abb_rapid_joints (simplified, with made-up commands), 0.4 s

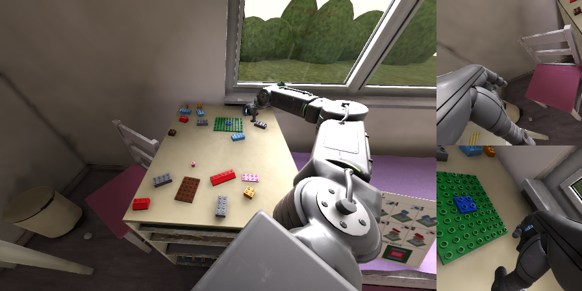R joints 97 85 -107 68 92 -43 5, 490 -648 859, 2 1 -100, 93 -36 1, 33, tips 13 8 92, 12 70 93, 5 36 62, -8 34 54, -18 32 48. L joints 135 60 -107 102 104 -72 19, 510 248 1121, 0 0 -100, -92 39 0, 61, tips 13 11 103, 13 -89 104, 5 -36 63, -8 -34 56, -18 -33 50. Torso joints 622. Base. Head -44 43. Camera 112 -58 1298, 53 -51 -68, -69 -72 0
T_ROB_R: MoveAbsJ [96.7,85.3,-106.8,68.5,92.1,-43.1,5.1], v10, fine, tool0;
T_ROB_R: g_MoveTo 32.6;
T_ROB_R: Set_thumb [12.9,8.2,91.9];
T_ROB_R: Set_index [12.4,70.4,92.8];
T_ROB_R: Set_middle [5.3,36.4,61.5];
T_ROB_R: Set_ring [-8.4,33.7,53.8];
T_ROB_R: Set_little [-17.9,31.8,48.4];
T_ROB_L: MoveAbsJ [134.9,60.4,-107.4,101.9,103.8,-71.7,19.2], v10, fine, tool0;
T_ROB_L: g_MoveTo 60.6;
T_ROB_L: Set_thumb [12.7,10.6,103.2];
T_ROB_L: Set_index [12.9,-88.9,103.9];
T_ROB_L: Set_middle [5.4,-36.4,62.8];
T_ROB_L: Set_ring [-8.4,-33.6,55.7];
T_ROB_L: Set_little [-18.3,-33.0,50.4];
Set_torso [622.2];
Set_base [0.0,0.0,0.0];
Set_head [-43.8,43.0];

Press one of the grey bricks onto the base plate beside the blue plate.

T_ROB_R: MoveAbsJ [95.6,91.7,-106.4,69.9,84.1,-43.2,15.7], v200, fine, tool0;
T_ROB_R: g_MoveTo 32.5;
T_ROB_R: Set_thumb [12.8,8.1,91.9];
T_ROB_R: Set_index [12.3,70.6,92.8];
T_ROB_R: Set_middle [5.3,36.5,62.0];
T_ROB_R: Set_ring [-8.4,33.5,54.9];
T_ROB_R: Set_little [-17.9,32.9,49.4];
T_ROB_L: MoveAbsJ [134.8,60.4,-107.4,101.8,103.8,-71.7,19.2], v10, fine, tool0;
T_ROB_L: g_MoveTo 60.8;
T_ROB_L: Set_thumb [12.6,10.4,103.3];
T_ROB_L: Set_index [13.5,-89.1,104.2];
T_ROB_L: Set_middle [5.3,-36.6,63.3];
T_ROB_L: Set_ring [-8.7,-33.7,56.3];
T_ROB_L: Set_little [-18.0,-32.7,51.0];
